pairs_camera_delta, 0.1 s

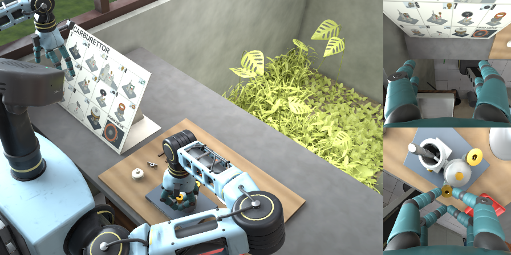R -35 206 1161, -4 72 69, 99 12 -7, 16, tips 19 -16 130, 19 16 130, -19 6 127, -19 -6 127. L -425 -192 1305, -4 72 69, 73 49 -48, 112, tips 19 66 131, 19 -66 131, -19 -66 131, -19 66 131. Base. Camera 1054, 4 -72 -69

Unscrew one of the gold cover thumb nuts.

R: position x=+12 y=-2 z=+2 rotation rx=+1.5 ry=-26.4 rz=-25.2 grip=-15 thumb thumb_x=+0 thumb_y=+10 thumb_z=-4 index index_x=+0 index_y=-19 index_z=-7 middle middle_x=+0 middle_y=-10 middle_z=-5 ring ring_x=+0 ring_y=+10 ring_z=-5 | L: position x=+0 y=+0 z=+0 rotation rx=+0.1 ry=+0.0 rz=+0.0 | base forward=+0 left=+0 turn_left=+0.0
